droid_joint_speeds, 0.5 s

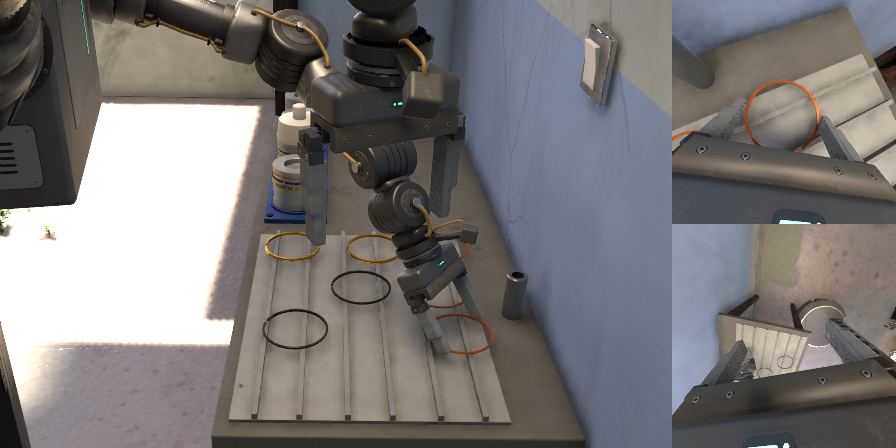R joints 149 51 -137 120 -77 30 -138, 418 -402 409, 0 0 -100, -97 -26 0, 110. L joints 73 -3 -120 56 -24 -10 -75, 642 -75 24, 40 -41 -82, -72 -69 0, 100. Torso joints 829. Base. Camera 270 -943 700, 17 86 -47, 98 -19 2

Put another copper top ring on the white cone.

[0.00, 0.00, 0.00, 0.00, 0.00, 0.00, -0.01, 0.00, 0.19, 0.49, 0.07, 0.86, -0.17, -0.56, 0.46, 0.10, -0.001, 0.000, 0.000, 0.000]
